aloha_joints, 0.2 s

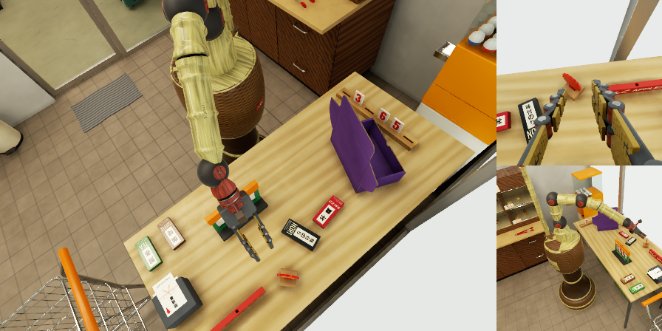R joints 56 0 86 41 -126 -22 -73, 521 -570 1039, 59 -32 -74, -48 -88 0, 40. Torso joints 340. Base. Camera 669 -669 1870, -33 34 -88, 87 48 -14
[0.975, 0.003, 1.505, 0.719, -2.196, -0.391, -1.270, 0.30, 0.340, 0.000, 0.000, 0.000]

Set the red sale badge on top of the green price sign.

[1.009, 0.123, 1.465, 0.623, -2.077, -0.529, -1.515, 0.30, 0.340, 0.000, 0.000, 0.000]
